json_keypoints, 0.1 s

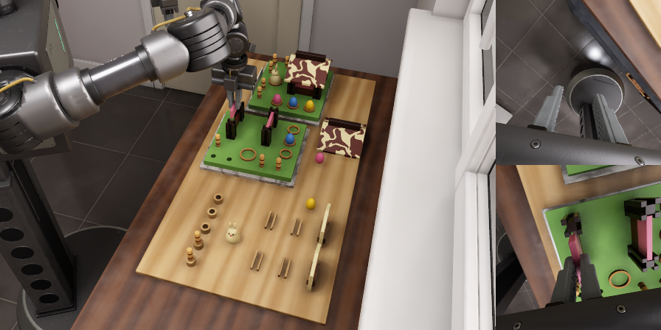R 543 -3 128, 0 0 -100, 88 -47 0, 7. L 409 290 210, 0 0 -100, 6 -100 0, 40. Camera 339 -1046 1006, 16 67 -73, 97 -22 0
{"right": {"points": [543.6, -3.7, 247.7, 531.3, 3.1, 127.8, 555.5, -9.9, 127.7]}, "left": {"points": [409.6, 289.7, 329.8, 411.3, 259.7, 209.8, 407.4, 319.6, 209.8]}}

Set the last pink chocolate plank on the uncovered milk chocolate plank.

{"right": {"points": [543.8, -3.6, 245.6, 531.4, 3.4, 125.6, 555.8, -9.7, 125.5]}, "left": {"points": [409.7, 290.0, 329.6, 411.4, 260.1, 209.6, 407.5, 320.0, 209.6]}}
